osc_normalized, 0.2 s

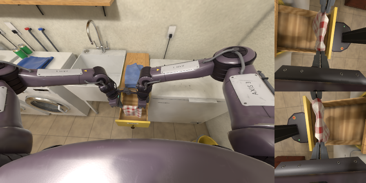R 397 -20 946, -10 9 -99, 99 -3 -10, 3. L 404 115 947, -11 -24 -96, -99 2 11, 2. Base. Head 0 56. Camera 128 1 1543, 56 0 -83, 0 -100 0

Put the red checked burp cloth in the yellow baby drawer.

[-0.042, -0.001, -0.155, 0.001, 0.049, 0.001, 1.00, -0.042, -0.003, -0.151, 0.013, 0.045, 0.000, 1.00, 0.000, 0.000, 0.000, 0.000, 0.000]
